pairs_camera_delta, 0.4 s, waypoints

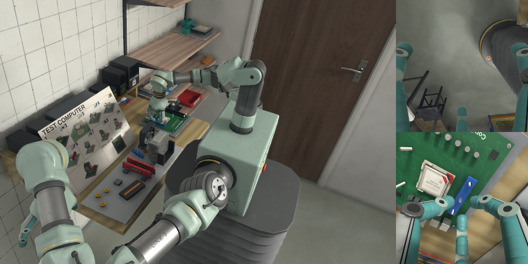R -204 -65 1632, -12 74 67, -45 56 -70, 26, tips 0 -22 147, 18 10 146, -18 11 146. L -337 244 782, -11 79 60, 9 -59 80, 142, tips 0 82 147, 71 -41 147, -71 -41 147. Base. Camera 1011, 12 -79 -60

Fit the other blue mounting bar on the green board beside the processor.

R: position x=+3 y=-25 z=-29 rotation rx=+0.7 ry=-4.7 rz=-3.7 grip=+12 thumb thumb_x=+0 thumb_y=-5 thumb_z=+0 index index_x=+6 index_y=+3 index_z=+0 middle middle_x=-5 middle_y=+3 middle_z=+0 | L: position x=+0 y=+0 z=+0 | base forward=-1 left=+0 turn_left=+0.0
